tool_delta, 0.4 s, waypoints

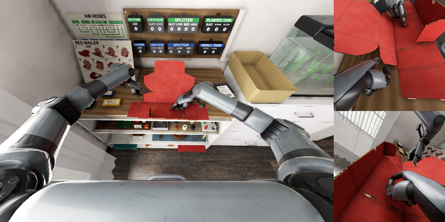R 97 611 447, -1 100 0, -98 -1 18, 0, tips 35 77 95, 29 110 121, 6 40 65, -13 38 59. L -226 589 538, -29 95 -14, -85 -33 -41, 0, tips 34 -82 88, 33 -143 96, 6 -40 64, -13 -38 59. Base. Head 0 55. Camera 1423, 0 82 58, 100 0 0

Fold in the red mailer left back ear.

R501494519509500500500t500500500i498483504m500500500r500499501 L510520498500500500500t500500500i500501502m500501500r500500500 B500500500
